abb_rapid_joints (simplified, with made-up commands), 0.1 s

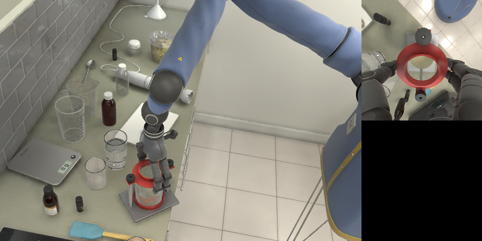R joints 111 11 -115 101 -67 16 48, 724 69 1049, 1 -1 -100, -65 76 -1, 106, tips 0 -67 177, 15 61 178, -15 62 178. Torso joints 772. Base. Camera 559 892 2022, 8 -75 -66, -98 -18 8
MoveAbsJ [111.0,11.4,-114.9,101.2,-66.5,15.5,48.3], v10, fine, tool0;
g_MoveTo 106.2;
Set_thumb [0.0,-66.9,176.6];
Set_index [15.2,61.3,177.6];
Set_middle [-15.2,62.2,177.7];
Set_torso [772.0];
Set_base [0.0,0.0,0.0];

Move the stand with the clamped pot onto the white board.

MoveAbsJ [111.0,11.5,-114.8,101.0,-66.4,15.8,47.8], v10, fine, tool0;
g_MoveTo 91.2;
Set_thumb [0.0,-31.3,173.7];
Set_index [15.2,32.6,175.7];
Set_middle [-15.2,34.5,175.8];
Set_base [0.0,0.1,0.0];
